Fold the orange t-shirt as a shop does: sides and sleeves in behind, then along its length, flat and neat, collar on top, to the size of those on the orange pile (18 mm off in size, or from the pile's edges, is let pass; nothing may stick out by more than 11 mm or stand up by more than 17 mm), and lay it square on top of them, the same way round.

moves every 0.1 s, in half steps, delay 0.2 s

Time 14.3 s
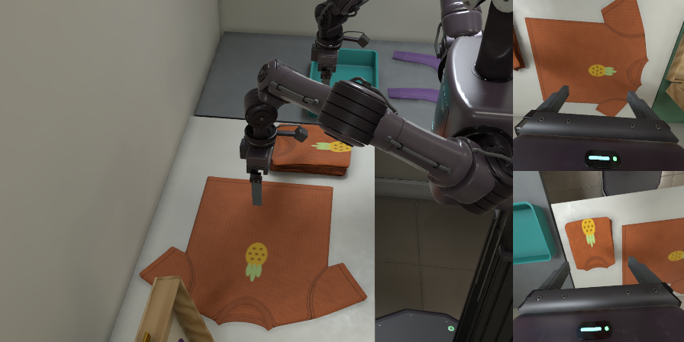C541 R544745614500600500484500401110e613649634 L500750522500600500484500401110e538654461

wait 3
R501496502
R500496508498502501500
R500496515495504505500
R501496521494504507500
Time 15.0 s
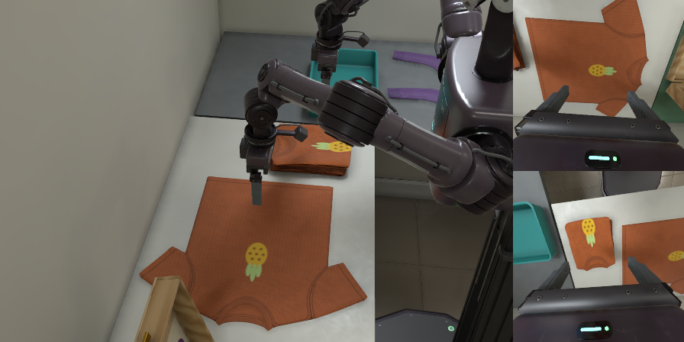C541 R544745615500600500484500401110e613649635 L500750522500600500484500401110e539654461

R499496527494506507500
R499496533492506508500
R501500535489506509500 L501500496
R501506535487506511500
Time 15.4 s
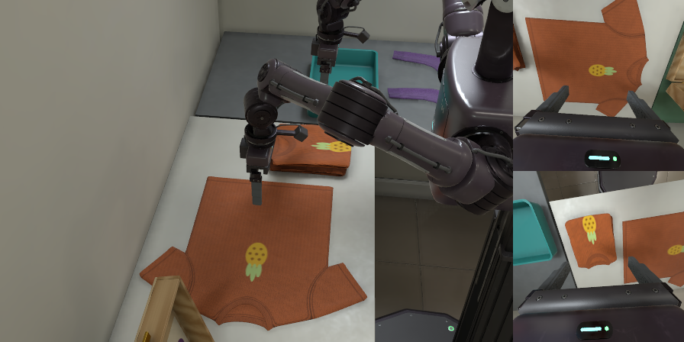C541 R544745620496600495480495402110e618652638 L500750522500600500484500401110e539654461

R501512534484504512500
R502518532482504512500
R501526527482502512500e525554523
R497534518480498513500e518564524
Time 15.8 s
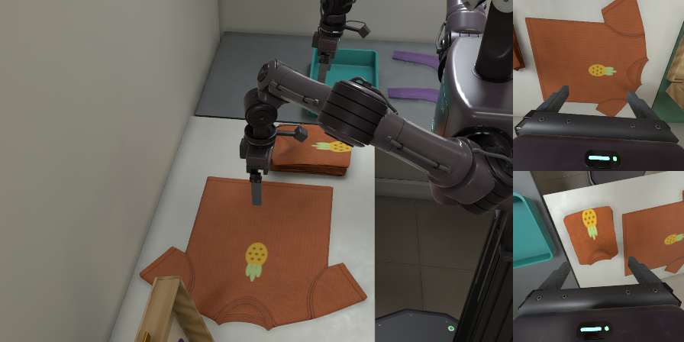C541 R543746627489598487478484404110e626661643 L500750522500600500484500401110e539654461

R494542509480494513500e512578524
R489550495480492513500e502586521
R482556481480488513500e495588519
R476560465480482513500e477590515
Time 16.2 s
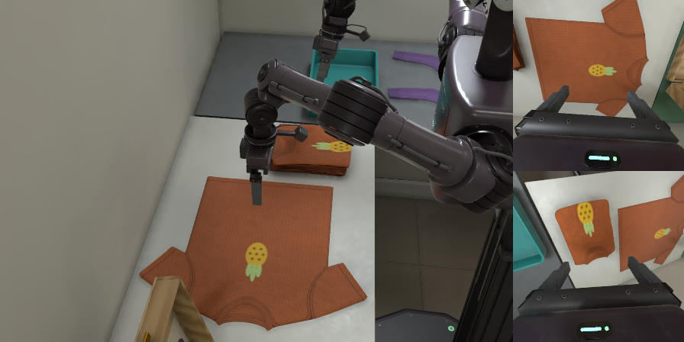C541 R542754633479593469481465408110e631676648 L500750522500600500484500401110e538654461

R471562448480478513500e469592508
R464562434482474514500e453588506
R457556422486468515500e438582498
R449552407489462518500e419576494
